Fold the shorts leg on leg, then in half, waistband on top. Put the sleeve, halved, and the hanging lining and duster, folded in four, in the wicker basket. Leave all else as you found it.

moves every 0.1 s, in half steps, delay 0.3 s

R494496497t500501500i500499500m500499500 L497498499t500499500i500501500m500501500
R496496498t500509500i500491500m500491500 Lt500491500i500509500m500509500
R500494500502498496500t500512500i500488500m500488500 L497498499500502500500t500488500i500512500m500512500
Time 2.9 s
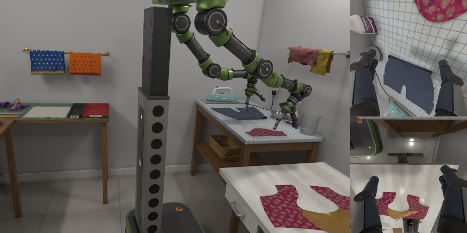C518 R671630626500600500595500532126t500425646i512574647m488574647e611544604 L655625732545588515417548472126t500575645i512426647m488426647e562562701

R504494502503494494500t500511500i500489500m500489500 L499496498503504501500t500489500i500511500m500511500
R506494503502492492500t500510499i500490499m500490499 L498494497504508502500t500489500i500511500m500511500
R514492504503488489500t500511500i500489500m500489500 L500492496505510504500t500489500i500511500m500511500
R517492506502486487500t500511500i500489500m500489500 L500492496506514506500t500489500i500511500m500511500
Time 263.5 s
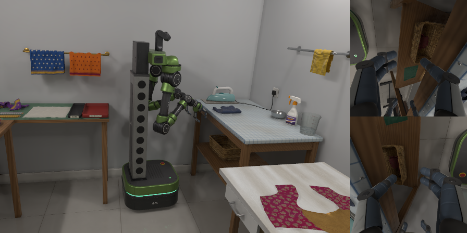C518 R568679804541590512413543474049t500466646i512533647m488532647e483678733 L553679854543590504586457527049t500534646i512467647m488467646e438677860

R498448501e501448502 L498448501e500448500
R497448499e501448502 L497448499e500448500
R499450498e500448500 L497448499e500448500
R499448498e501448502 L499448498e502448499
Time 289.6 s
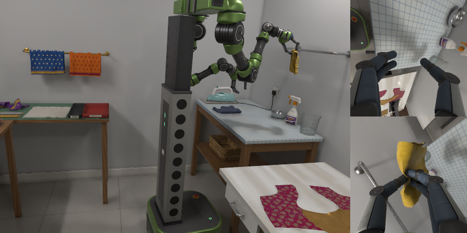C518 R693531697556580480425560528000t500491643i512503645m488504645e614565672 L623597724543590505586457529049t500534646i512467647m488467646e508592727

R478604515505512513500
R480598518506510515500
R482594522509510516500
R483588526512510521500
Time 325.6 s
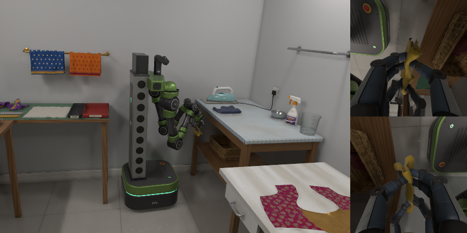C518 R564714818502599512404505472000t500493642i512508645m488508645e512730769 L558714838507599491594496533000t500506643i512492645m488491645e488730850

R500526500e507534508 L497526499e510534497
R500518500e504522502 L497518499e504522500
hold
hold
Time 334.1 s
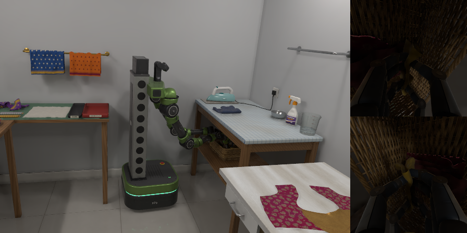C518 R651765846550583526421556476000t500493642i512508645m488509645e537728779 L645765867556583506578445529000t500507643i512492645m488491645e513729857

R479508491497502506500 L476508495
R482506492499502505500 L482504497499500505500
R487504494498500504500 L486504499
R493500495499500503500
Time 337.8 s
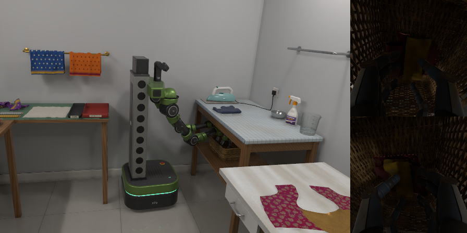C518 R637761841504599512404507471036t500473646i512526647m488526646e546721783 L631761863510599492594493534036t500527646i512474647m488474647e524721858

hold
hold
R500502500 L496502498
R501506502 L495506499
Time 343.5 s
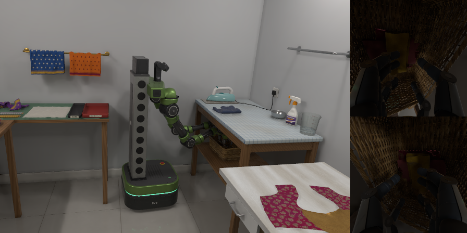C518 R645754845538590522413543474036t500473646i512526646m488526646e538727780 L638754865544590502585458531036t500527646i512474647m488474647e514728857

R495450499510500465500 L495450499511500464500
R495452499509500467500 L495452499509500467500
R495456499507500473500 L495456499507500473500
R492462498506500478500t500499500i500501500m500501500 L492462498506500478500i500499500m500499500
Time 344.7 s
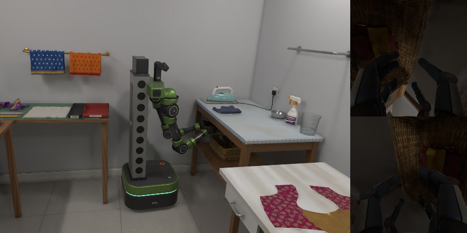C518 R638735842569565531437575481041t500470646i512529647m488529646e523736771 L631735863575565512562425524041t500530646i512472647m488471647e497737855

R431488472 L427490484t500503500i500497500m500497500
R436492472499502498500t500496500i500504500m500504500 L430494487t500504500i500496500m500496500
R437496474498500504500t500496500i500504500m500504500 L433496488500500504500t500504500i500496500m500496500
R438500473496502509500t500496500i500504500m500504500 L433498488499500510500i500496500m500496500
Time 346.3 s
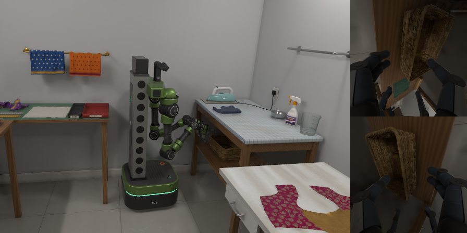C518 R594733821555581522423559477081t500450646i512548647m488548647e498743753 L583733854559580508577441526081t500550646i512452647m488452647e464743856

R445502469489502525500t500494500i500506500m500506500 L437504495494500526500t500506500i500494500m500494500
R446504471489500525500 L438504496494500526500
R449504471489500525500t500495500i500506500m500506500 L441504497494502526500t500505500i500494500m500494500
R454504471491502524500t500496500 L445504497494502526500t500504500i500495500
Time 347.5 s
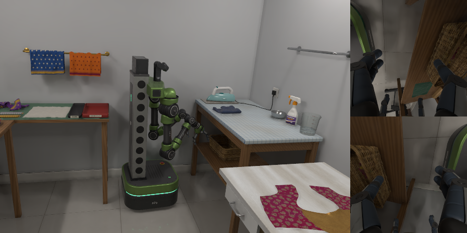C518 R572735808523597507407524472110t500436646i512563647m488563647e498743753 L558735852526597498592476530110t500564646i512437647m488437647e464743856

hold
hold
hold
hold
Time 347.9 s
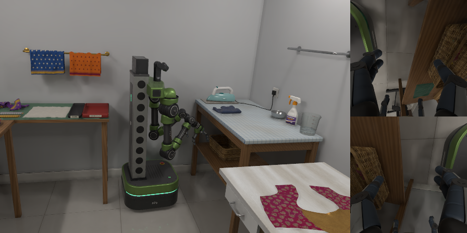C518 R571735808522597506407523472110t500436646i512563647m488563647e498743753 L557735852524597498593478530110t500564646i512437647m488437647e465743856

hold
hold
hold
hold
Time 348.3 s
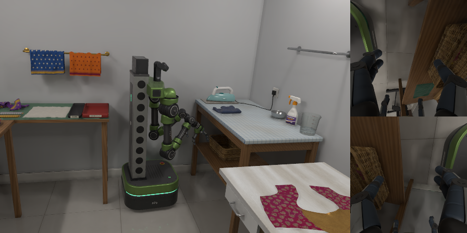C518 R571735808522597506407523472110t500436646i512563647m488563647e498743753 L557735852524597498593478530110t500564646i512437647m488437647e465743856

hold
hold
hold
hold
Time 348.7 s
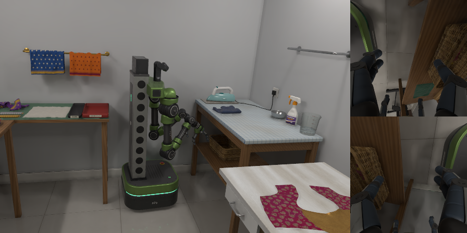C518 R571735808522597506407523472110t500436646i512563647m488563647e498743753 L557735852524597498593478530110t500564646i512437647m488437647e465743856

done
